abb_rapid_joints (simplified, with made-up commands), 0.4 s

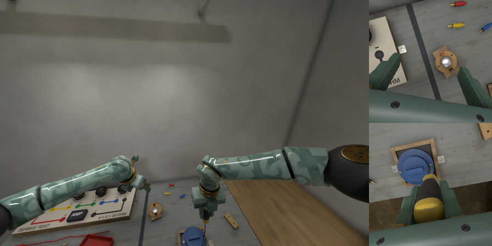R joints 105 5 -120 85 -96 73 -148, 464 0 205, 3 1 -100, 37 -93 0, 29. L joints 58 56 -64 97 79 -78 -127, 546 326 177, 43 -5 -90, -15 -99 -2, 88. Torso joints 410. Base. Camera 135 19 688, 92 18 -35, 20 -98 0
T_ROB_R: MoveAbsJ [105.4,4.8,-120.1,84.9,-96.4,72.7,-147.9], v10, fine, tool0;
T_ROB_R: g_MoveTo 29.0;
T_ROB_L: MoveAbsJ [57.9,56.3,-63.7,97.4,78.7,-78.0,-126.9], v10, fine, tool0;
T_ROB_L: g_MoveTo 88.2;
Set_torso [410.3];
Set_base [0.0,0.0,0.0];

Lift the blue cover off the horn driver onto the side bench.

T_ROB_R: MoveAbsJ [108.2,6.5,-119.2,86.0,-95.1,75.0,-144.9], v80, fine, tool0;
T_ROB_R: g_MoveTo 0.0;
T_ROB_L: MoveAbsJ [56.5,49.6,-67.4,105.7,71.7,-84.9,-110.0], v300, fine, tool0;
Set_base [0.2,-0.2,0.0];
